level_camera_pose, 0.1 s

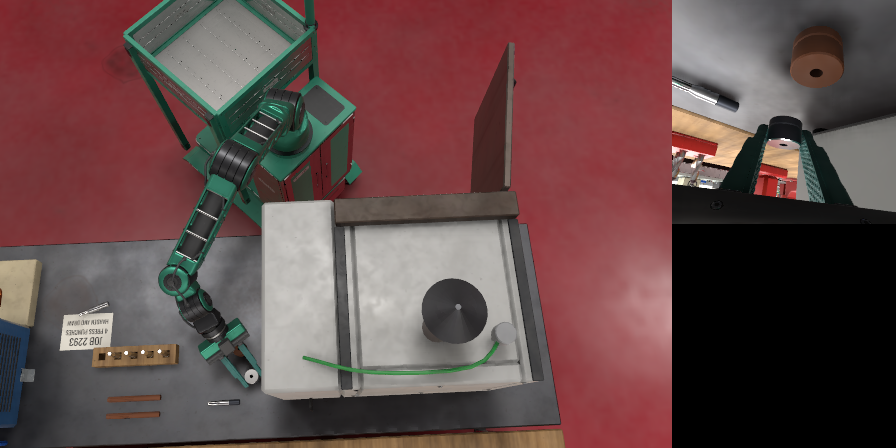R -252 1577 109, 46 64 -61, 80 0 60, 40. Camera 1632, -1 94 33, 100 1 0
R437894277546564439580500560040

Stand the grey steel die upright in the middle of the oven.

R434884286545564438581500559000
